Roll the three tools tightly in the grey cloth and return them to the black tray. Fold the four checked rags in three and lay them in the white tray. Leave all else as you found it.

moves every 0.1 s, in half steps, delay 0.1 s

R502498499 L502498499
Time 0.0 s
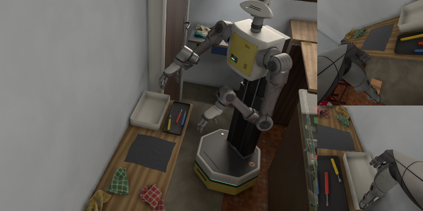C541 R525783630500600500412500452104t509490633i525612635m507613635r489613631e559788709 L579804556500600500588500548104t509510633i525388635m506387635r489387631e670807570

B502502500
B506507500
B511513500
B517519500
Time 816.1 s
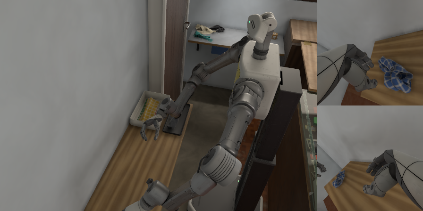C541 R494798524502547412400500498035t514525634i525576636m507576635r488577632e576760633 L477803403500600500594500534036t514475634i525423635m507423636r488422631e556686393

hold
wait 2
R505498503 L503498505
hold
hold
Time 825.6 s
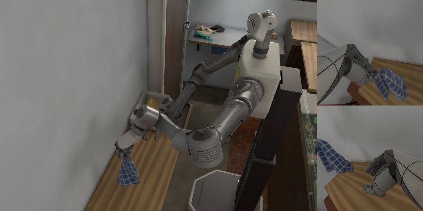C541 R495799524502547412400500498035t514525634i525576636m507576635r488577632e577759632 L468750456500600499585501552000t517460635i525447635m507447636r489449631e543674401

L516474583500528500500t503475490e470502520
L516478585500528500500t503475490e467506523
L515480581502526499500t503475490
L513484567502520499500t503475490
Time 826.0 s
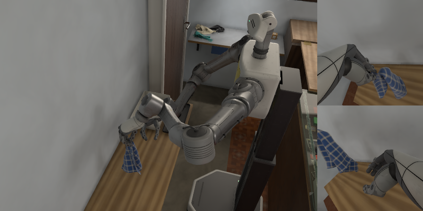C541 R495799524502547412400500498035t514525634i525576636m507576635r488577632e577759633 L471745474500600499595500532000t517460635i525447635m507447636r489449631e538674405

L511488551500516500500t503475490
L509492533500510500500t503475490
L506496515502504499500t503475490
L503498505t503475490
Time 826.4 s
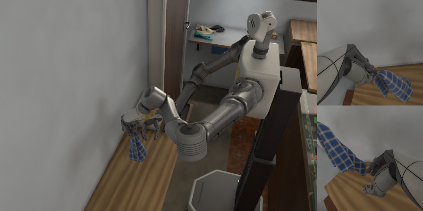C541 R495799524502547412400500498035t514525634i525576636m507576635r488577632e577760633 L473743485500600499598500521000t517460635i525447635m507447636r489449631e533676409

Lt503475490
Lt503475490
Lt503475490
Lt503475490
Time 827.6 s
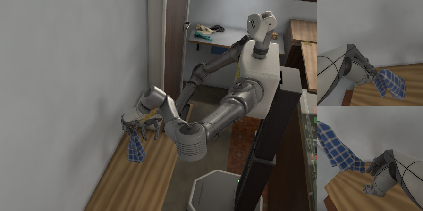C541 R495799524502547412400500498035t514525634i525576636m507576635r488577632e577760633 L473743486500600500598500520000t517460635i525447635m507447636r489449631e533676409

Lt503475490
Lt503475490
Lt503475490
Lt503475490
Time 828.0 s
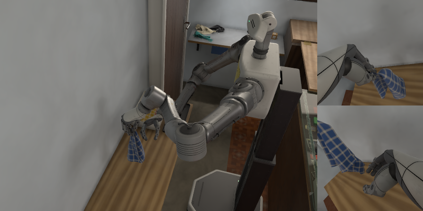C541 R495799524502547412400500498035t514525634i525576636m507576635r488577632e577760633 L473743486500600500598500520000t517460635i525447635m507447636r489449631e533676409

Lt503475490
Lt503475490
Lt503475490
Lt503475490
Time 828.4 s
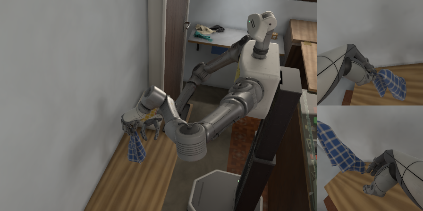C541 R495799524502547412400500498035t514525634i525576636m507576635r488577632e577760633 L473743486500600500598500520000t517460635i525447635m507447636r489449631e533676409

Lt503475490
Lt503475490
Lt503475490
Lt503475490
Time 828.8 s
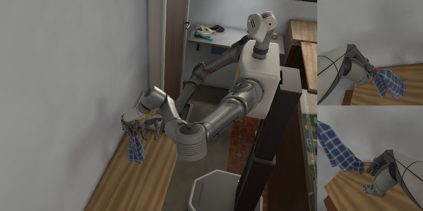C541 R495799524502547412400500498035t514525634i525576636m507576635r488577632e577760633 L473743486500600500598500520000t517460635i525447635m507447636r489449631e533676409

Lt503475490
Lt503475490
Lt503475490
Lt503475490
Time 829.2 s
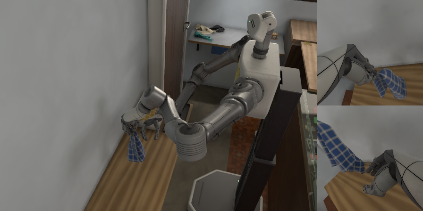C541 R495799524502547412400500498035t514525634i525576636m507576635r488577632e577760633 L473743486500600500598500520000t517460635i525447635m507447636r489449631e533676409

Lt503475490
Lt503475490
Lt503475490
Lt503475490
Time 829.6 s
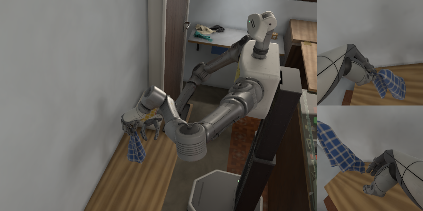C541 R495799524502547412400500498035t514525634i525576636m507576635r488577632e577760633 L473743486500600500598500520000t517460635i525447635m507447636r489449631e533676409

Lt503475490
Lt503475490
Lt503475490
Lt503475490
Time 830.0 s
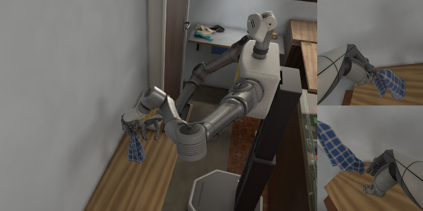C541 R495799524502547412400500498035t514525634i525576636m507576635r488577632e577760633 L473743486500600500598500520000t517460635i525447635m507447636r489449631e533676409

Lt503475490
Lt503475490
Lt503475490
Lt503475490
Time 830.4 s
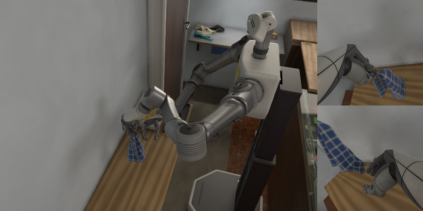C541 R495799524502547412400500498035t514525634i525576636m507576635r488577632e577760633 L473743486500600500598500520000t517460635i525447635m507447636r489449631e533676409

Lt503475490
Lt503475490
Lt503475490
Lt503475490
Lt503475490
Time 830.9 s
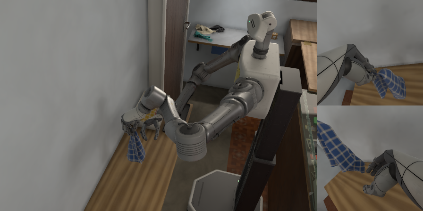C541 R495799524502547412400500498035t514525634i525576636m507576635r488577632e577760633 L473743486500600500598500520000t517460635i525447635m507447636r489449631e533676409

Lt503475490
Lt503475490
Lt503475490
Lt503475490
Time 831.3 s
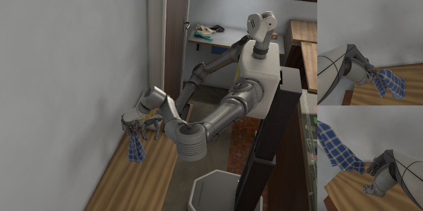C541 R495799524502547412400500498035t514525634i525576636m507576635r488577632e577760633 L473743486500600500598500520000t517460635i525447635m507447636r489449631e533676409

Lt503475490
Lt503475490
R507494504498506501500 L503496503498496501500t503475490
R517490508497514503500 L503494505498490501500t503475490
R526484514497520505500e551536499 L505492511498484501500t503475490
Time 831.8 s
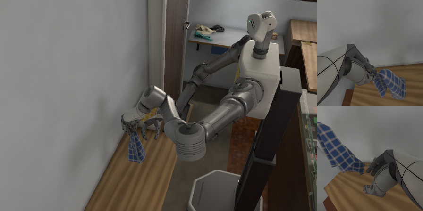C541 R495798525499547412400500501035t514525634i525576636m507576635r488577632e578761633 L473743486500600500597500522000t517460635i525447635m507447636r489449631e532676409

R531480517497526505500e565542495 L506490513498478501500t503475490
R534476518495530505500e578550483 L506490515498474501500t503475490
R536474517494532508500e589556470 L505490517498470501500t503475490
R536474517494534508500 L505490519498468501500t503475490
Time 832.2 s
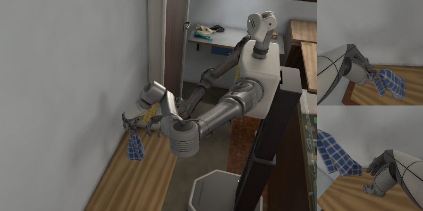C541 R501793528480544413402496521035t514525634i525576636m507577635r488577632e592769632 L474741488500600499592500539000t517460635i525447635m507447636r489449631e527677414

R535474516496536507500 L506490521498466499500t503475490
R535472514496536507500 L506488523498466499500t503475490
R533472514496536509500e580538435 L507488525498466499500t503475490e461494550
R526472512498534507500e564528438 L507488525498468499500t503475490e464480553
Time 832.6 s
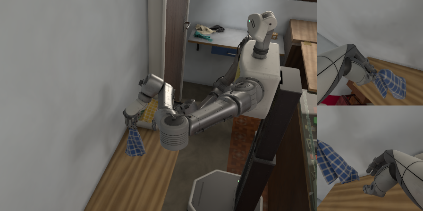C541 R508787533452540422413491549035t514525634i525576636m507577635r488577632e616782619 L474739493501600499577500564000t517460635i525447635m507447636r489449631e518678425

R519474509498530507500e552522437 L507490527498468499500t503475490e466472552
R514476507498526507500e540516440 L507490527497468497500t503475490e471470553
R512478505499526504500e529512445 L508490529497470497500t503475490e473470555
R509476504499524502500 L509490533498470499500t503475490e474468559
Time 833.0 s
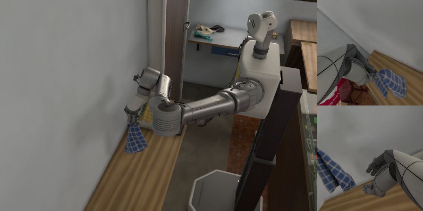C541 R510782535437537432424489564035t514525634i525576636m507577635r488577632e624785609 L475737498503600498562500579000t517460635i525447635m507447636r489449631e513673434

R509476502499524504500 L510490537498468499500t503475490e475468562
R509476502499524504500 L511490543499466496500t503475490e476468566
R507476502499522504500 L512488546499466496500t503475490e479466570
R507478502499522502500 L512488546499466496500t503475490e482466573
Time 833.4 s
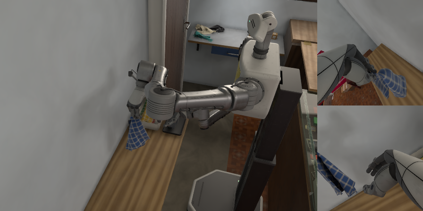C541 R511777536425535444437488577035t514525634i525576636m507577635r488577632e629787598 L477736506506600498540500592000t517460635i525447635m507447636r489449631e508666447

R506478500499522502500 L513490548499466496500t503475490e486466572
R506478500499520504500 L514490546499468496500t503475490e491464569
R504480501501518504500 L516492545499472496500t503475490e504430586
R504482501501516502500 L513492542499474496500t503475490e521398602
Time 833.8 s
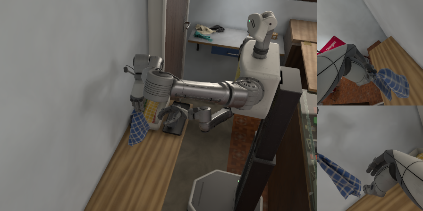C541 R511772536415533458452486587035t514525634i525576636m507577635r488577632e630787586 L480735517509600499514500599000t517460635i525447635m507447636r489449631e506653467

R505484503499514502500e489498480 L510488537499476498500t503475490e527408596
R505486503499510502500e482498494 L510488528500482500500t503475490e523440572
R504490499500506500500e480498501 L508492521500488500500t503475490e516468552
R501494498500504500500e482500503 L503496512499492498500t503475490e509484533
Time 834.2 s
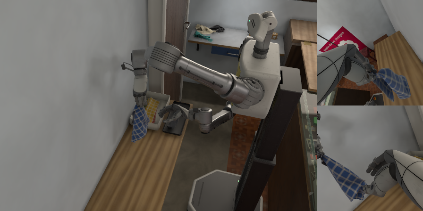C541 R512770537412532465459486590035t514525634i525576636m507577635r488577632e629786584 L482733523510600500500500600000t517460635i525447635m507447636r489449631e510639480

R500496500500502500500 Lt503475490
R502498499 Lt503475490
Lt503475490
Lt503475490
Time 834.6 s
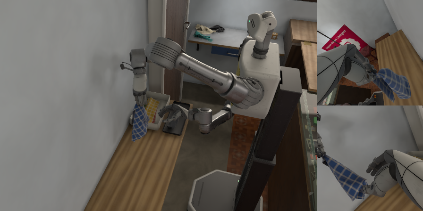C541 R511769537412532466460486591035t514525634i525576636m507577635r488577632e627786584 L482733524511599500497500600000t517460635i525447635m507447636r489449631e511637485

Lt503475490
Lt503475490
Lt503475490
Lt503475490
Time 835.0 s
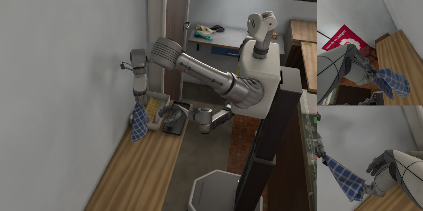C541 R511769537412532466460486591035t514525634i525576636m507577635r488577632e627786584 L482733524511599500498500600000t517460635i525447635m507447636r489449631e511637485

Lt503475490
Lt503475490
Lt503475490
Lt503475490
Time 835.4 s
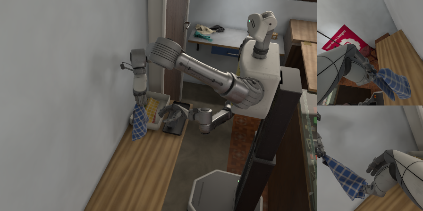C541 R511769537412532466460486591035t514525634i525576636m507577635r488577632e627786584 L482733524511599500498500600000t517460635i525447635m507447636r489449631e511637485

Lt503475490
Lt503475490
Lt503475490
Lt503475490
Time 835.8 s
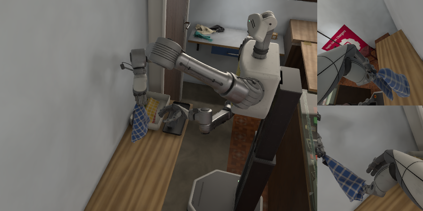C541 R511769537412532466460486591035t514525634i525576636m507577635r488577632e627786584 L482733524511599500498500600000t517460635i525447635m507447636r489449631e511637485

Lt503475490
Lt503475490
Lt503475490
Lt503475490
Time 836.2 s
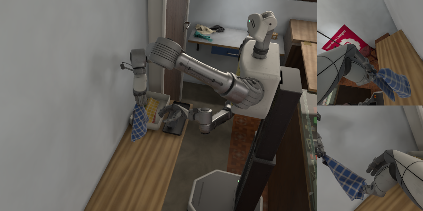C541 R511769537412532466460486591035t514525634i525576636m507577635r488577632e627786584 L482733524511599500498500600000t517460635i525447635m507447636r489449631e511637485

Lt503475490
Lt503475490
Lt503475490
Lt503475490
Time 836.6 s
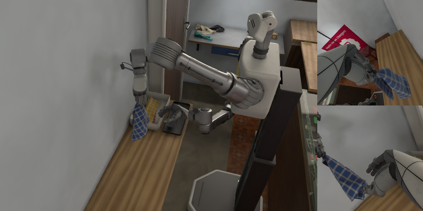C541 R511769537412532466460486591035t514525634i525576636m507577635r488577632e627786584 L482733524511599500498500600000t517460635i525447635m507447636r489449631e511637485

Lt503475490
Lt503475490
Lt503475490
Lt503475490
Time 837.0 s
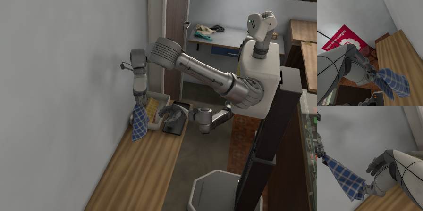C541 R511769537412532466460486591035t514525634i525576636m507577635r488577632e627786584 L482733524511599500498500600000t517460635i525447635m507447636r489449631e511637485

Lt503475490
Lt503475490
Lt503475490
Lt503475490
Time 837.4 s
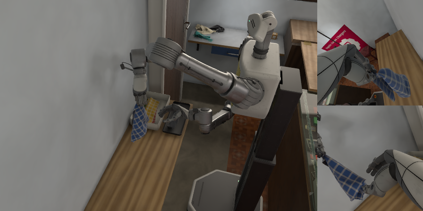C541 R511769537412532466460486591035t514525634i525576636m507577635r488577632e627786584 L482733524511599500498500600000t517460635i525447635m507447636r489449631e511637485

Lt503475490
Lt503475490
Lt503475490
Lt503475490
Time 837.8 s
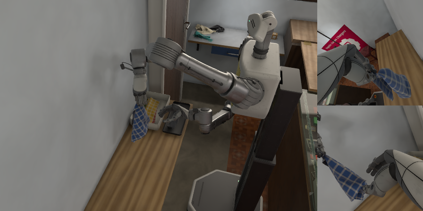C541 R511769537412532466460486591035t514525634i525576636m507577635r488577632e627786584 L482733524511599500498500600000t517460635i525447635m507447636r489449631e511637485

Lt503475490
Lt503475490
Lt503475490
Lt503475490
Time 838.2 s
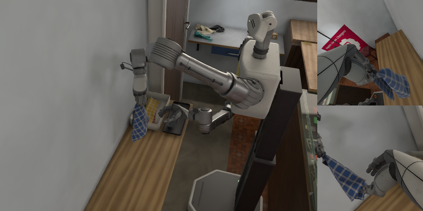C541 R511769537412532466460486591035t514525634i525576636m507577635r488577632e627786584 L482733524511599500498500600000t517460635i525447635m507447636r489449631e511637485

Lt503475490
Rt500501500i500498500m500499500r500498500 Lt503475490
R500500506498494501500t501504500i500495500m500495500r500495500 Lt503475490
R495502514496484501500 Lt503475490
R491504521496478501500t500504499i500497499m500499499 Lt503475490
R486506524494474502500t500499500i500499500m500499500 Lt503475490
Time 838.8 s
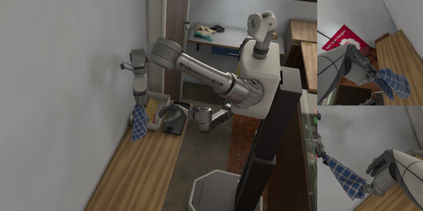C541 R510770538415532459453488587027t515528634i525572636m507572635r488572632e627787591 L482733524511599500498500600000t517460635i525447635m507447636r489449631e511637485

R483508523494470500500 Lt503475490
R483506521494470500500t500507499i499495499m500497499e478492582 Lt503475490
R482504519494472502500t501516496i499491497m500495498e471488580 Lt503475490
R480504518494474502500t500498500i500501500m500501500 Lt503475490
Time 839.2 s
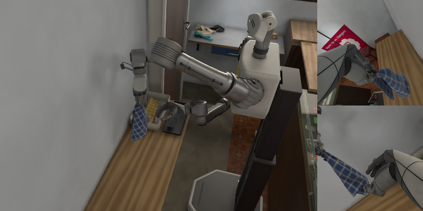C541 R507772541424530442437491577025t515529634i525570635m507571635r488572632e624786604 L482733524511599500498500600000t517460635i525447635m507447636r489449631e511637485

R478506512494476500500t499494502m500502501 Lt503475490
R476504504496478499500 Lt503475490
R473504499498480499500 Lt503475490
R472504497496482499500i500501500 Lt503475490
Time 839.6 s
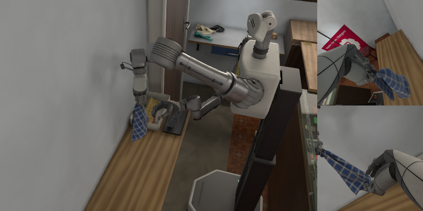C541 R502773543436527428424494565025t515530634i525571635m507571635r488572632e618783616 L482733524511599500498500600000t517460635i525447635m507447636r489449631e511637485

R476502496496486501500 Lt503475490
R482500494498490501500 Lt503475490
R493500496500494500500 Lt503475490
Lt503475490
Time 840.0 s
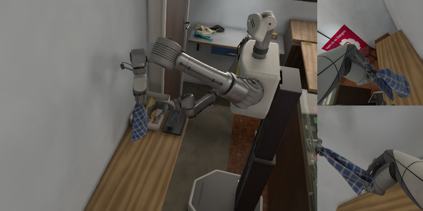C541 R497774542445525420417496556026t515529634i525572635m507571635r488572632e612781621 L482733524511599500498500600000t517460635i525447635m507447636r489449631e511637484

Lt503475490
Lt503475490
Lt503475490
Lt503475490
Lt503475490
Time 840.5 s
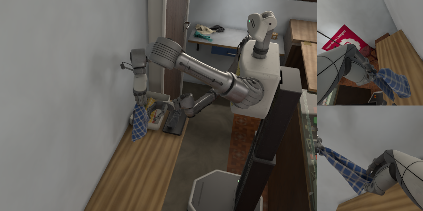C541 R497774542446525420417495555026t515529634i525572635m507571635r488572632e611780621 L482733524511599500498500600000t517460635i525447635m507447636r489449631e511637484

R501500498 Lt503475490
Lt503475490
R502498499 Lt503475490
Lt503475490
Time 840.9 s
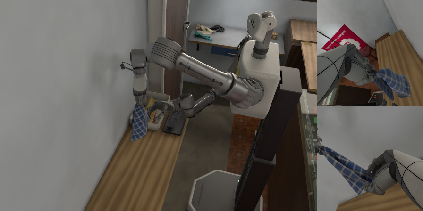C541 R497774541446525420417495555026t515529634i525572635m507571635r488572632e611781621 L482733524511599500498500600000t517460635i525447635m507447636r489449631e511637484

Lt503475490
R501500498e489496505 Lt503475490
R495502489e484498496 Lt503475490
R489504482 Lt503475490
R487506474 Lt503475490
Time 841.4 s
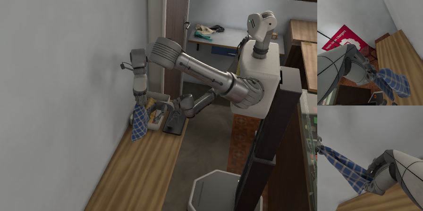C541 R496774540446525420417495555026t515529634i525572635m507571635r488572632e610780621 L482733524511599500498500600000t517460635i525447635m507447636r489449631e511637484

R487506474 L504498499t503475490
R488504478 Lt503475490
R494502485 Lt503475490
Lt503475490
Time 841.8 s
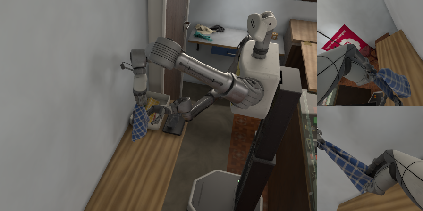C541 R492776535446525420417495555026t515529634i525572635m507571635r488572632e608781615 L482733524511599500498500600000t517460635i525447635m507447636r489449631e512637484

R502498499 Lt503475490
Lt503475490
Lt503475490
Lt503475490
Rt501503500i500498500m500498500r500497500 Lt503475490
Rt501506500i500496500m500495500r500494500 Lt503475490
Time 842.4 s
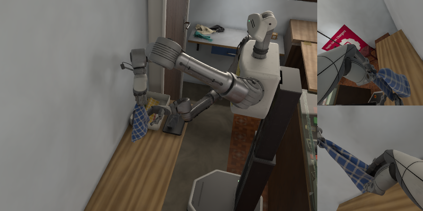C541 R492776534446525420417495555026t515529634i525572635m507571635r488572632e607781614 L482733524511599500498500600000t517460635i525447635m507447636r489449631e512637484

Ri500496500r500494500 Lt503475490
Rt501505500i500496500m500495500r500494500 Lt503475490
Rt501505500i500496500m500495500r500494500 Lt503475490
Rt501505500i500496500m500495500r500494500 Lt503475490
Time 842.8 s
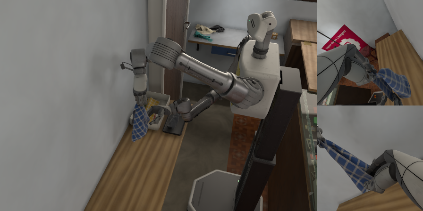C541 R492776534446525420417495555015t516535634i525567635m507566635r488565632e607781614 L482733524511599500498500600000t517460635i525447635m507447636r489449631e512637484

Rt501505500i500496500m500495500r500494499 Lt503475490
Rt501504500i500495500m500495500r500494499 Lt503475490
Rt501504500i500495500m500495500r500496500 Lt503475490
Rt501504500i500495500m500495500r500497500 Lt503475490
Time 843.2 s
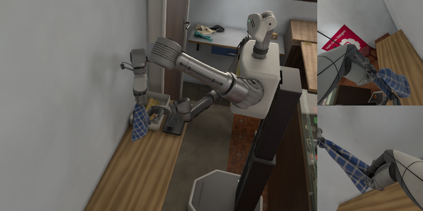C541 R492776534446525420417495555003t517541634i525562635m507560635r488557631e607781614 L482733524511599500498500600000t517460635i525447635m507447636r489449631e512637484

Rt501504500i500495500m500495500r500495500 Lt503475490
Rt501506500i500494500m500494500 Lt503475490
Rt501507499i500493499 Lt503475490
Rt501507498i499496498m500496498 Lt503475490
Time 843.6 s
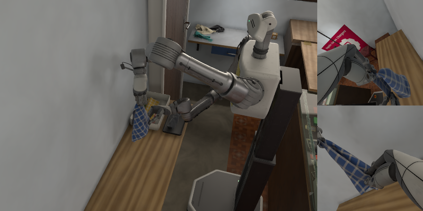C541 R492776534446525420417495555000t517542636i526558636m507556637r488552631e607781614 L482733524511599500498500600000t517460635i525447635m507447636r489449631e512637484

Rt502518494i497490496m499492496 Lt503475490
Rt504528489i496486494m499490494 Lt503475490
Rt504534486i496484493m499489494 Lt503475490
Rt504534486 Lt503475490
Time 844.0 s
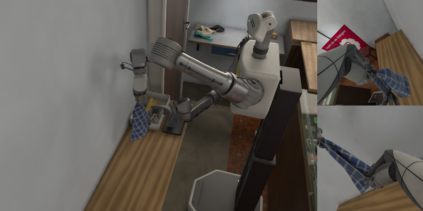C541 R492776534446525420417495555000t517541636i525554635m507554637r488551631e607781614 L482733524511599500498500600000t517460635i525447635m507447636r489449631e511637484

Rt504533486 Lt503475490
Rt504533486 Lt503475490
Rt504534486 Lt503475490
Rt504534486 Lt503475490
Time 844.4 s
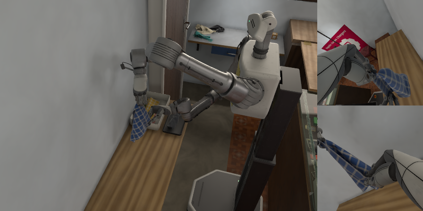C541 R492776534445525420417495555000t517541636i524553635m508553636r488551631e607781614 L482733524511599500498500600000t517460635i525447635m507447636r489449631e511637484

Rt504534486 Lt503475490
Rt504534486 Lt503475490
Rt504534486 Lt503475490
Rt504534486 Lt503475490
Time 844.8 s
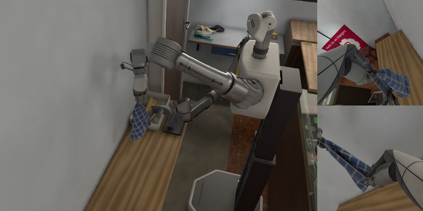C541 R492776534446525420417495555000t517541636i524553635m508552635r488551631e607781614 L482733524511599500498500600000t517460635i525447635m507447636r489449631e511637484

Rt504534486 Lt503475490
Rt504534486 Lt503475490
Rt504534486 Lt503475490
Rt504534486 Lt503475490
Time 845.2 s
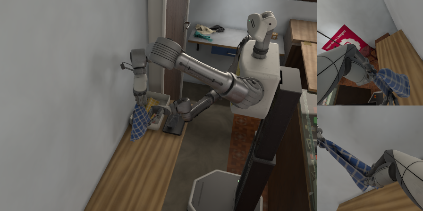C541 R492776534446525420417495555000t517541636i524553635m508553636r488551631e607781614 L482733524511599500498500600000t517460635i525447635m507447636r489449631e511637484

Rt504534486 Lt503475490
Rt504534486 Lt503475490
R503494505503498497500t504534486 L500496500501506502500t503475490
R504488514507496494500t504534486 L496496499501514504500t503475490
R506482521513492493500t504534486 L494496500502522506500t503475490
